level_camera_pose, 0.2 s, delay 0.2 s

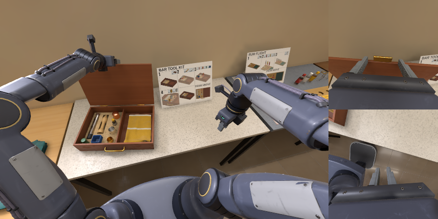R 248 464 294, 0 100 0, 83 0 56, 19. L -295 366 641, -2 51 86, 100 0 3, 89. Base. Head -14 50. Camera 766, 0 77 64, 100 0 0
R562616323500600500583500556019 L426591410498551586600500503089 B500500500 E500500

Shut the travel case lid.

L426594415497550586600501503089
